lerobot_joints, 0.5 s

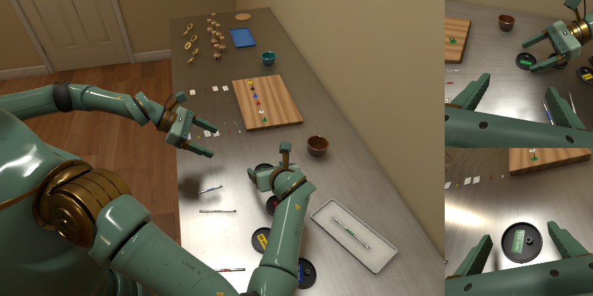R joints -13 64 16 106 -92 54 -62, 475 -408 29, 63 52 -58, 64 -77 0, 88. L joints 79 -1 -84 93 57 -53 -133, 447 -248 107, 29 -79 -54, -94 -35 0, 88. Torso joints 295. Camera -55 -570 691, 60 34 -72, 44 -90 -6
{"right_j1.pos": -12.7, "right_j2.pos": 64.4, "right_j3.pos": 16.2, "right_j4.pos": 105.7, "right_j5.pos": -92.0, "right_j6.pos": 53.9, "right_j7.pos": -61.7, "right_grip.pos": 80, "left_j1.pos": 79.5, "left_j2.pos": -1.5, "left_j3.pos": -84.1, "left_j4.pos": 93.3, "left_j5.pos": 57.0, "left_j6.pos": -52.6, "left_j7.pos": -132.9, "left_grip.pos": 80, "t1.pos": 295.0}

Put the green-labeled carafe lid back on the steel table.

{"right_j1.pos": -25.5, "right_j2.pos": 64.2, "right_j3.pos": 39.0, "right_j4.pos": 110.5, "right_j5.pos": -91.5, "right_j6.pos": 65.5, "right_j7.pos": -62.5, "right_grip.pos": 80, "left_j1.pos": 79.5, "left_j2.pos": -1.5, "left_j3.pos": -84.1, "left_j4.pos": 93.3, "left_j5.pos": 56.9, "left_j6.pos": -52.6, "left_j7.pos": -132.9, "left_grip.pos": 80, "t1.pos": 295.1}
